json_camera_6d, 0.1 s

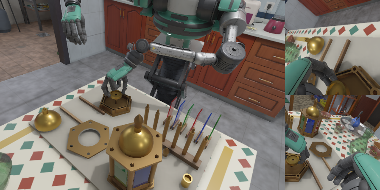R -251 -236 725, 15 84 52, 4 52 -85, 30, tips 15 24 124, 21 69 126, 4 69 125, -12 70 122, -28 72 109. L -114 -12 726, -6 87 49, 94 -12 33, 47, tips 15 -15 125, 24 -77 125, 6 -77 125, -9 -41 57, -21 -40 52. Base. Camera 515, 10 -80 -60
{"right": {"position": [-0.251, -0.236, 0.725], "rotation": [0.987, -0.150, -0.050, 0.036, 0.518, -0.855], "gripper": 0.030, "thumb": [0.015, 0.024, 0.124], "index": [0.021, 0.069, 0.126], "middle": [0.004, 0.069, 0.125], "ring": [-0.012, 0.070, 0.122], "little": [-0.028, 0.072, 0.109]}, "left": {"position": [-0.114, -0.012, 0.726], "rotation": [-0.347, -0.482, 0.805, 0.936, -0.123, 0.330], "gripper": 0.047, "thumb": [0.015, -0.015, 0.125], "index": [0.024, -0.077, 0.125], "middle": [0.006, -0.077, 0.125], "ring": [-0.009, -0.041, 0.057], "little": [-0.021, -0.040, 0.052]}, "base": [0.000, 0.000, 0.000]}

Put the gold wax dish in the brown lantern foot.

{"right": {"position": [-0.252, -0.236, 0.725], "rotation": [0.987, -0.150, -0.050, 0.036, 0.518, -0.855], "gripper": 0.030, "thumb": [0.015, 0.025, 0.124], "index": [0.021, 0.069, 0.126], "middle": [0.004, 0.069, 0.125], "ring": [-0.012, 0.071, 0.122], "little": [-0.028, 0.072, 0.109]}, "left": {"position": [-0.113, 0.002, 0.731], "rotation": [-0.340, -0.482, 0.807, 0.938, -0.118, 0.325], "gripper": 0.032, "thumb": [0.016, -0.027, 0.123], "index": [0.023, -0.072, 0.125], "middle": [0.006, -0.072, 0.124], "ring": [-0.010, -0.041, 0.057], "little": [-0.021, -0.040, 0.052]}, "base": [0.000, 0.000, 0.000]}
